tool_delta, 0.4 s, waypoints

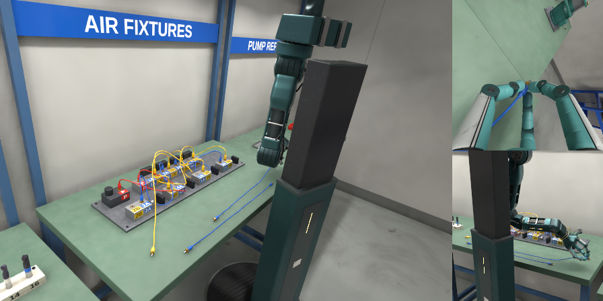R 375 658 1423, 49 60 64, 87 -39 -30, 10, tips 0 -14 152, 9 5 150, -13 8 152. Base. Camera 730, 5 41 91, 99 -12 0

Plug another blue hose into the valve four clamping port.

R532455454502467526490t500503499i500501500m504497498 B500500500
